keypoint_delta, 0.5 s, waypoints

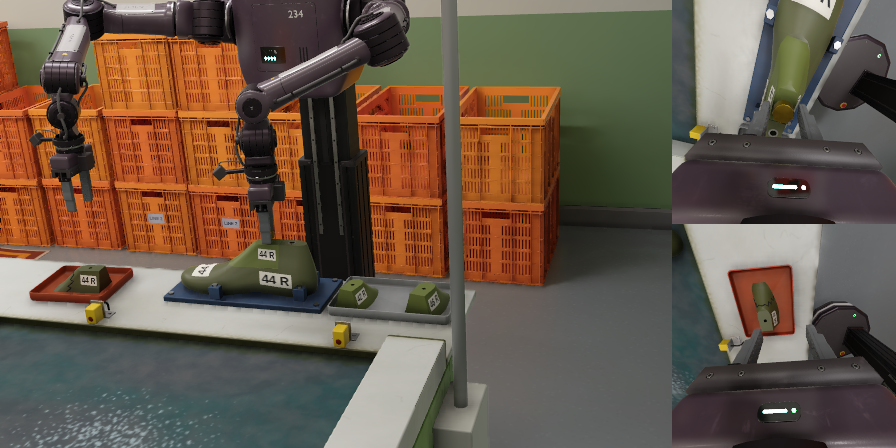R -634 630 1944, -1 100 0, 25 0 97, 62. L -196 683 1789, 0 100 0, 6 0 100, 39. Base. Camera 825, -3 35 94, 100 7 0

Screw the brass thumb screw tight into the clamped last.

R500500500500500500500500500 L500498499451499480548499521 B500500500
